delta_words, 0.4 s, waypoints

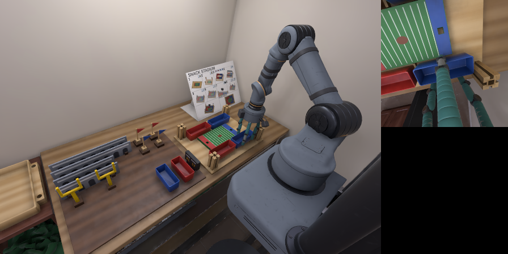R 336 668 752, 0 100 0, 37 0 93, 73. Base. Camera 719, 4 63 78, 100 -6 0

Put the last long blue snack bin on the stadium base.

R open 16 B500500500
